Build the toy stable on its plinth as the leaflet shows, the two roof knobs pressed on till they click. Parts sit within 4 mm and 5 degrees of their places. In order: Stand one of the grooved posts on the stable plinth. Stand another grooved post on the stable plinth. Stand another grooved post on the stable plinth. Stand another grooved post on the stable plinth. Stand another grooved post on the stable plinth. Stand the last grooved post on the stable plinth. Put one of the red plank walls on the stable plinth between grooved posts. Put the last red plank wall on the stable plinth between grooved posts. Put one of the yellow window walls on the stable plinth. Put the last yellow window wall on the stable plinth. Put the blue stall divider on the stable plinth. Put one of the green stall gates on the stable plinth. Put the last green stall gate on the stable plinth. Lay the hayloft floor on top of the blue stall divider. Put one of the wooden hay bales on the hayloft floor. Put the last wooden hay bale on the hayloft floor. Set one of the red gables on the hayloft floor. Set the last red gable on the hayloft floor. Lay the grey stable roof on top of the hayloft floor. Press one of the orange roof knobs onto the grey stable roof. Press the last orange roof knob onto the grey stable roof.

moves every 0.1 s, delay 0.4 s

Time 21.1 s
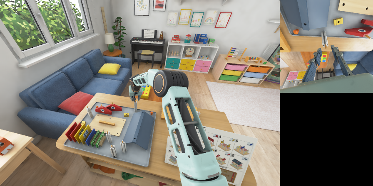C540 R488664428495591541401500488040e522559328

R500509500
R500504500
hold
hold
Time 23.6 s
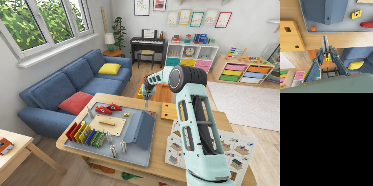C540 R517662429498591541400500497023e538554327

R553497502500504499500e529503496
R552497502500505500500
R553497502500505500500
R552498502500505500500
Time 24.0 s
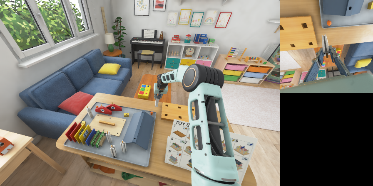C540 R538661430501591541400499504023e547553326

R553497503501505500500
R553497503501505500500
R553498502500505500500
R551502502500505499500
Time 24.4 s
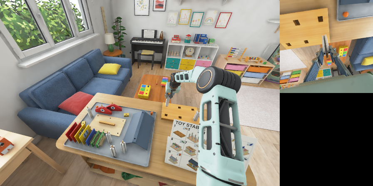C540 R561659430504591540401500510023e559556324

R546508502500504499500
R534515502500503499500
R522520501501502500500
R510518500
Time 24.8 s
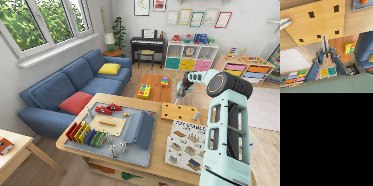C540 R585658431507591540402499518023e569561323

R504511500
R501505500
hold
R500500500
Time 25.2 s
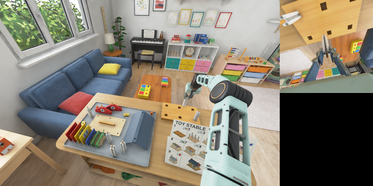C540 R601665432509591540403499522023e576571324

hold
hold
B500495500
B500487500
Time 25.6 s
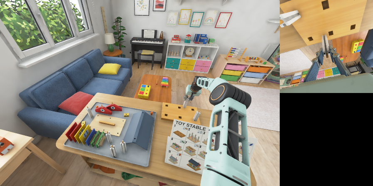C540 R602667432509591540403500522023e576572325

B499479500
B499474500
B499471500
B499471499
B499474499
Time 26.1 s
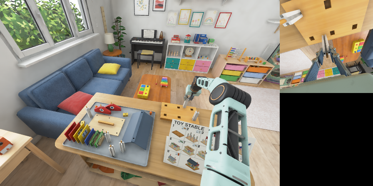C540 R602667432509591540403500523023e575572325

B499479500
B499488500
hold
hold
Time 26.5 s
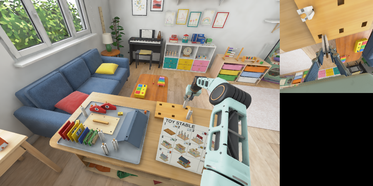C540 R602667432509591540403500522023e574572325

hold
hold
hold
hold
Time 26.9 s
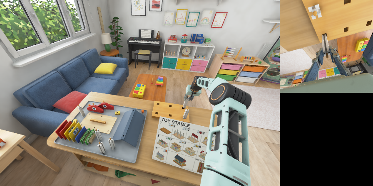C540 R602667432509591540403499522023e576572325

hold
R500501500
R499502499
R499504499
R499505500
R499506500
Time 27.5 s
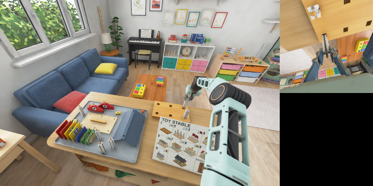C540 R602667432509591540403500522023e576572325

R500505500
R500505499
R500506500
R500506500
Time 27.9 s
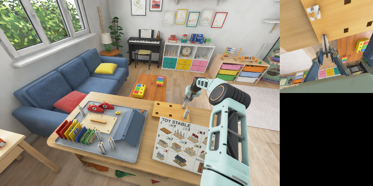C540 R601669432509591540403500522023e576572325

R500506500
R500505500
R500505500
R500503500
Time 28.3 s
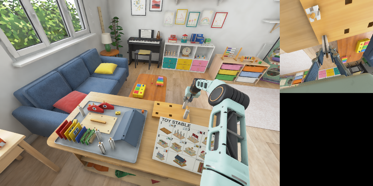C540 R601672432509591540403500522023e576574325

hold
hold
R500500500500500500512
hold
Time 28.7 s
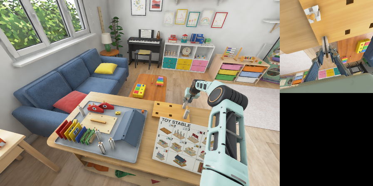C540 R601674432509591540403500522023e576575326

hold
hold
R500498500
R500491500
R499481499
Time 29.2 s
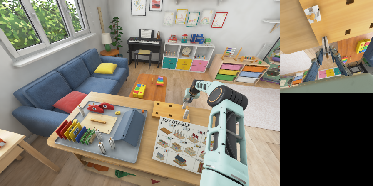C540 R601674432509591540403500522032e576575326

R495469497
R487464492500501500505
R474468484500502500500
R462477477499503500500
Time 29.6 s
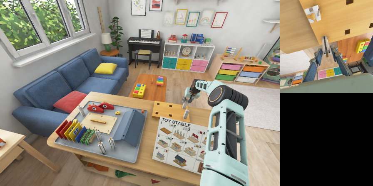C540 R601673432509591540403500522035e576574325

R456487473499504500500
R454493472499504500500
R452497471499504500500
R451497471499504500500
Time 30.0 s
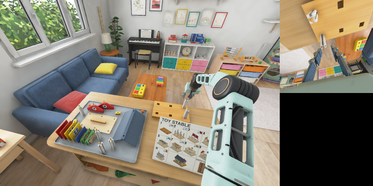C540 R595659428510591541403499524040e573560321

R452498471499504500500
R452498471498503500500
R452498471498503500500
R452497471498504501500
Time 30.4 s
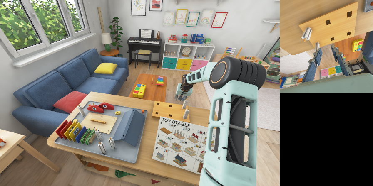C540 R575655416512591540404500529040e559542316

R451497471498504501500e468486486
R452497472498504500500e468488485
R453498472498504500500
R452498471498504500500
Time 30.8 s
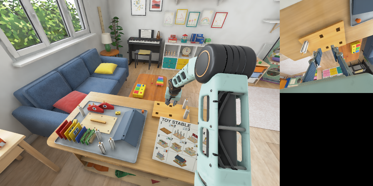C540 R554654403514591539406500534040e542532311

R452498471498504500500
R451498471499504500500
R451498471499503500500
R451497471498503501500
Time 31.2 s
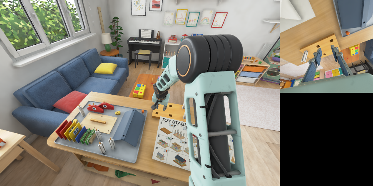C540 R532653391515592536408499540040e527527304

R452497471498504501500
R452498471499504500500
R452498472499504500500
R451498472498504501500
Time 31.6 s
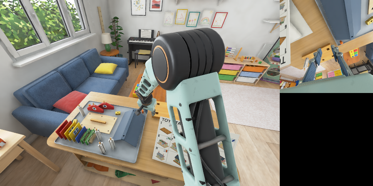C540 R511652378517592534411500545040e514524296

R452498472498503501500
R452499471499503501500
R451498471499504500500
R451500472499504500500
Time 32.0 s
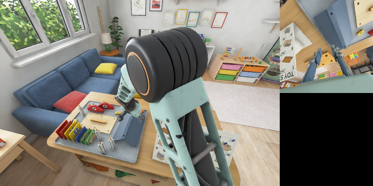C540 R490650365518593531414500551040e504523288

R453505473500503500500
R460512476500503500500e478512497
R472520483
R484525491500501501500
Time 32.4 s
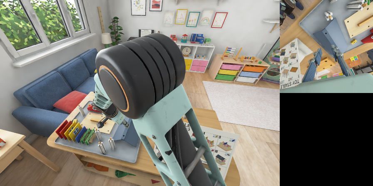C540 R468650353519594529417500555040e495524283

R494521496
R499512499
R501505500
hold
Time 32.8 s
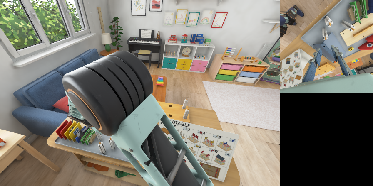C540 R451655343521594528419501559040e485530281

hold
R498505500
R496511499
R497518499500501500500
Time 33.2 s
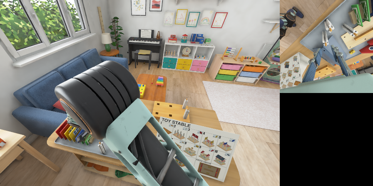C540 R449661341520594528419500559040e482533282

R499522499
R499524500
R500522500
R500517500
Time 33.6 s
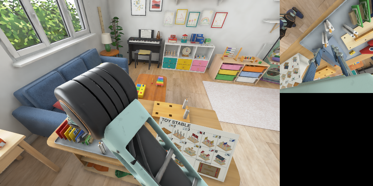C540 R449663341520594528419500559040e480534283

R500510500
R500505500
hold
hold
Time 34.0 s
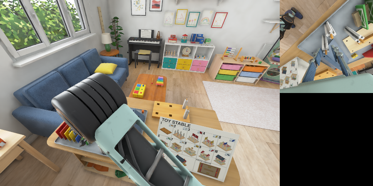C540 R448673341521594527420500560040e476540285

R501499500500500500474
hold
R500500500
hold
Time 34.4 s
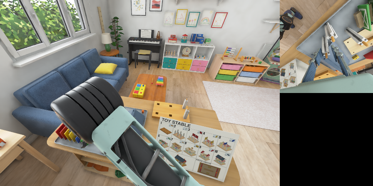C540 R448676341520594527420500560040e474542285

hold
hold
hold
hold
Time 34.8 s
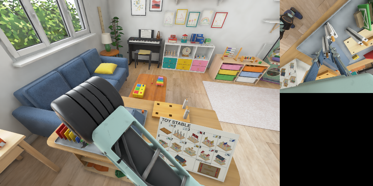C540 R448676341520594527420500560023e474542285

R500493500
R500484500
R501471501
R503462502
R509459508500499500500
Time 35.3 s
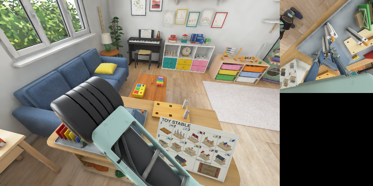C540 R448676341520594528420500560023e474542285

R518463514499498499500
R528472523499497499500
R535481529500497500500
R540489532500496500500
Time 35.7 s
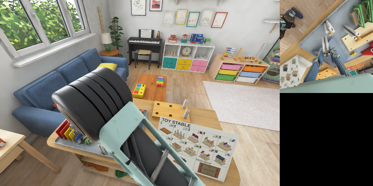C540 R449664342520594528420499560023e480535283

R541494532500496500500
R541499533501496500500
R542501533501496499500
R542502533500496499500
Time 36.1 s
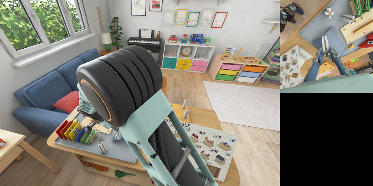C540 R460651351519594528417500556023e491527284

R541502533500496500500
R541502533500497500500
R541502533500497500500
R542502534501496500500
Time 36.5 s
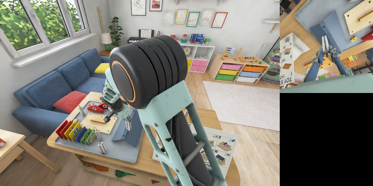C540 R479650365518594530414500551023e500525290

R542503533501496500500
R541502533501496500500
R541502533500496500500
R542502533500496501500
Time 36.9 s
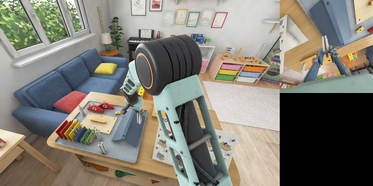C540 R497651380516594530411501546023e509527298

R542502533501496501500
R541502533501496500500
R541502533501496500500
R541502533501496500500
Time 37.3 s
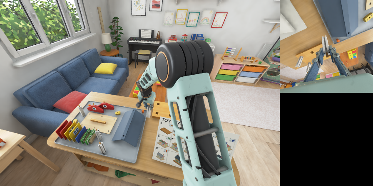C540 R515652394514594531409501541023e520531307

R542502533501496500500
R541503533501496500500
R541503534501496500500
R542503533501496500500
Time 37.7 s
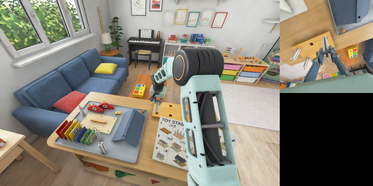C540 R534653409512594532406500535023e533537315

R541504533501496500500
R538510531501496500500
R533518527501497500500
R522524518501498500500
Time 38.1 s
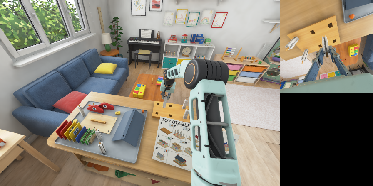C540 R552654424510594532404500529023e545548323

R511525509501499499500
R503519504
R500511501
R499506500
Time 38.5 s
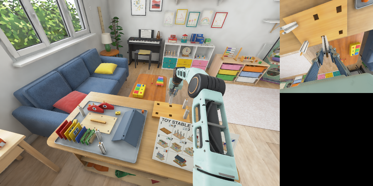C540 R569659436508594532403500524023e555567331

hold
hold
R500499500
hold
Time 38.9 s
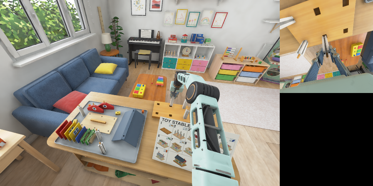C540 R572667439508594533403500523023e556575333

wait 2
R500501500
R499502499
R499503499
R499504500
R500505500
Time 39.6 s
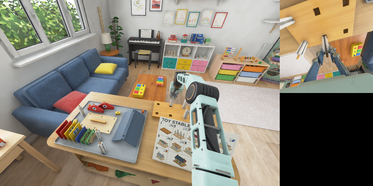C540 R572668439508594533403500523023e556575333

R500506500
R500506500
R500506500
R500505500
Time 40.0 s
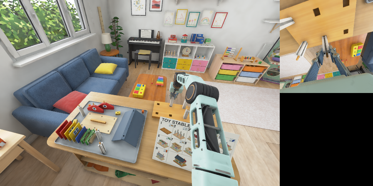C540 R571669439508594533403500523023e556575333

R500505500
R500505499
R500505500
R500503500
